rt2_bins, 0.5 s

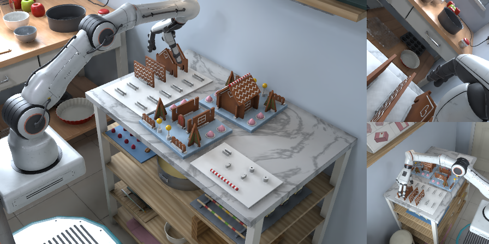R 766 153 102, 11 1 -99, -10 100 0, 136, tips 21 -15 175, 34 149 177, 9 149 178, -14 57 94, -31 56 85. Base. Camera -323 -1167 1031, 54 59 -61, 74 -67 1

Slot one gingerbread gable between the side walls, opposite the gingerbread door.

0 128 128 104 128 128 128 0 128 128 128 128 128 128 128 128 128 128 128 128 128 128 128 128 128 128
